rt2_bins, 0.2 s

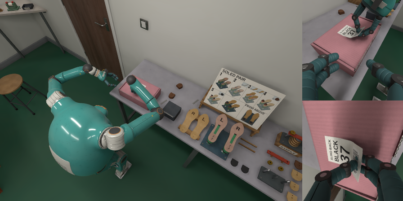R 522 -8 121, 34 17 -93, -93 -10 -36, 0, tips 0 1 141, 12 14 147, -12 13 147. L 454 151 176, 39 -68 -62, -86 -50 1, 54, tips 0 36 146, 12 -35 146, -12 -35 146. Base. Camera -89 -584 1213, 45 31 -84, 55 -83 -2

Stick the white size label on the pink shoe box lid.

0 128 128 126 127 130 128 255 128 128 128 128 128 128 128 128 128 128 128 128 128 128 128 146 128 128 128 128 128 128 128 128 128 128 128 128
